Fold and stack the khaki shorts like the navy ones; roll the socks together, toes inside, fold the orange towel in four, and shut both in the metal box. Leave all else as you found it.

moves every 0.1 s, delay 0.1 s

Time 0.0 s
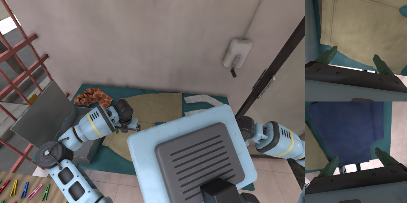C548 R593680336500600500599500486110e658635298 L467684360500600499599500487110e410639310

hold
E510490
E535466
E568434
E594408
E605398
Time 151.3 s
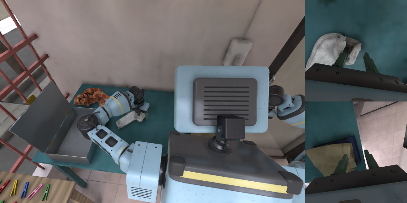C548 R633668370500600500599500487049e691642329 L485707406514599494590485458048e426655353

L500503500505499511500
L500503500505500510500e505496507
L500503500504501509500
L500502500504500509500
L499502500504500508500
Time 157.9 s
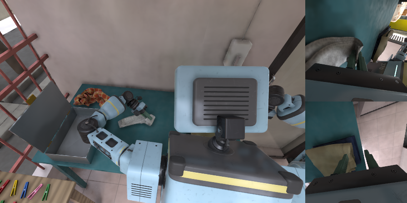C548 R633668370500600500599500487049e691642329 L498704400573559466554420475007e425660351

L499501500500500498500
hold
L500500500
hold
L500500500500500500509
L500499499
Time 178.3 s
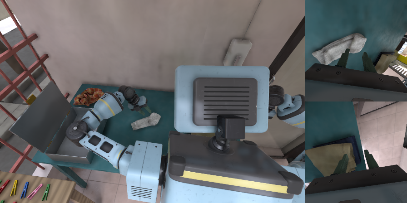C548 R633668370500600500599500487049e691642329 L492691403553585499585447498040e419652342

L501500500500501500503
L505501500500504506500
L511501500501507512505
L514501500502509514500
L513501499503509514500
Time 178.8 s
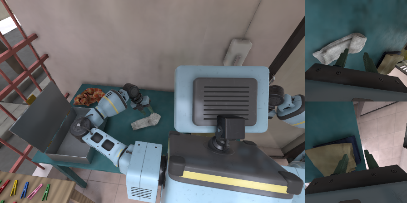C548 R633668370500600500599500487049e691642329 L496691403543590496590457491046e422652346

L511502499503508514500
L511503500503508513504
L511503500503508512500
L511504499503507512500e515495518
L510504499503506511500
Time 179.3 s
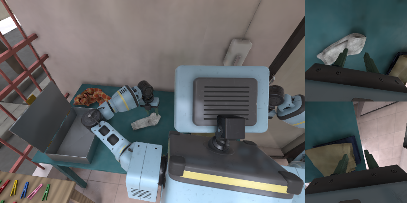C548 R633668370500600500599500487049e691642329 L502692403518598496595481474050e430652359

L508504500503505510503
L507505500503505509500
L506505499503504508500
L506505500502503507500
L505505500502503506500
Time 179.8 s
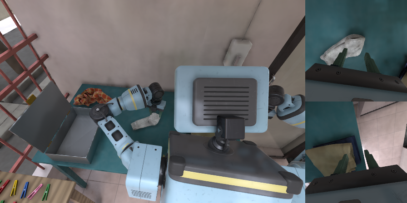C548 R633668370500600500599500487049e691642329 L506695403500600500594500465053e438650367

L503506500502502505500
L502507500502501504500
L502508499502500504500
L502509499502500504500
L501511500502500504500
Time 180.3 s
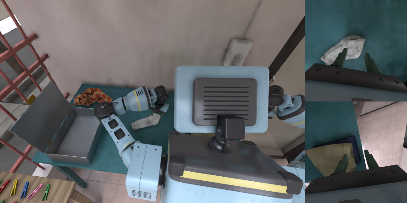C548 R633668370500600500599500487049e691642329 L508699403491600504593510463053e442651370

L501513500501500503500
L501514500501500503500
L500515500
L500515500501500502500
L500515500
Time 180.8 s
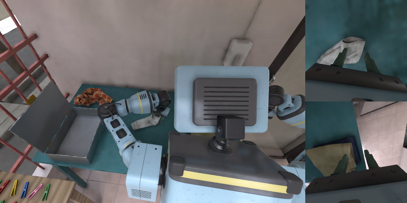C548 R633668370500600500599500487049e691642329 L508706403486599506592516464053e444654372

L501510500
L500504500
hold
hold
L499502501500500502493
L497502502501500504485
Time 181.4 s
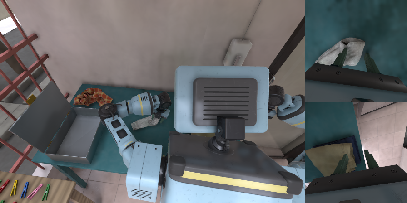C548 R633668370500600500599500487049e691642329 L508709403484599507592517464053e445656372

L496502502502500504500
L496502501502500503490
L496502501502500504490
L496503501502500505490e505496503
L496502502501500504490
